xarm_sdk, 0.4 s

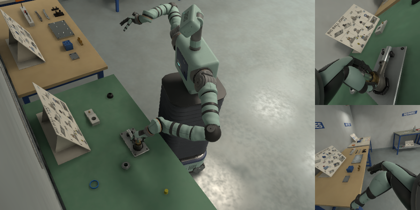R 358 -459 1148, 78 9 -62, 1 -99 -13, 81, tips 13 -10 103, 18 89 104, 3 90 105. L 448 317 889, 4 -1 -100, -97 25 -4, 27, tips 12 -19 104, 20 -58 105, 5 -59 105. Base. Camera 717 1206 2235, -25 -62 -74, -95 30 8
right.set_servo_cartesian([357.9, -459.1, 1148.1, -168.5, -50.9, -8.3])
right.set_gripper_position(850)
right.move_thumb(12.6, -10.3, 103.3)
right.move_index(17.8, 89.0, 104.3)
right.move_middle(3.4, 89.6, 105.3)
left.set_servo_cartesian([447.6, 316.9, 888.8, -177.7, 0.0, -104.4])
left.set_gripper_position(282)
left.move_thumb(12.4, -19.4, 104.3)
left.move_index(20.3, -58.4, 105.4)
left.move_middle(5.5, -59.1, 105.4)
base.move(0.0, 0.0, 0.0)

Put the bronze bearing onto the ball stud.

right.set_servo_cartesian([357.9, -459.1, 1148.2, -168.6, -50.9, -8.2])
left.set_servo_cartesian([447.7, 317.5, 884.4, -177.7, 0.0, -104.4])
left.set_gripper_position(123)
left.move_thumb(13.4, -31.1, 101.5)
left.move_index(19.4, -52.9, 104.3)
left.move_middle(5.2, -53.1, 103.4)
base.move(0.0, -0.1, 0.0)
